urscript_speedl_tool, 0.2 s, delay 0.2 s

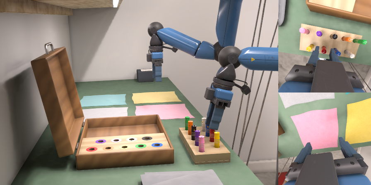R 74 288 1592, 0 100 0, -8 0 100, 94. L 226 356 1065, -26 97 -2, -7 0 100, 37. Base. Camera 449, -1 22 98, 100 4 0

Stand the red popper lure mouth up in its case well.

speedl(in_tool([0.000, 0.000, 0.000, 0.00, 0.00, 0.00]), a=5) # right
rq_move(0) # right
speedl(in_tool([-0.007, 0.000, 0.034, 0.00, 0.00, 0.00]), a=5) # left
rq_move(154) # left
set_base([0.000, 0.000, 0.00])
